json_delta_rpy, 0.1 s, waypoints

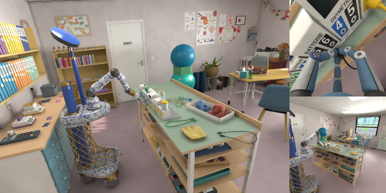R 654 71 913, 75 -14 -64, -65 -24 -72, 8, tips 0 -9 144, 13 5 146, -12 6 146. Base. Camera 256 -1672 1660, 21 91 -36, 96 -26 -8

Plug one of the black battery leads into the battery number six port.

{"arm": {"position": {"x": 8.1, "y": -1.7, "z": 0.6}, "rotation": {"roll": -0.1, "pitch": -0.1, "yaw": 0.1}, "grip": 0.00, "thumb": {"thumb_x": 0.0, "thumb_y": 2.0, "thumb_z": -2.0}, "index": {"index_x": -9.0, "index_y": -2.0, "index_z": -4.0}, "middle": {"middle_x": 8.5, "middle_y": -2.4, "middle_z": -4.5}}, "base": {"forward": 0.0, "left": -0.4, "turn_left": 0.0}}
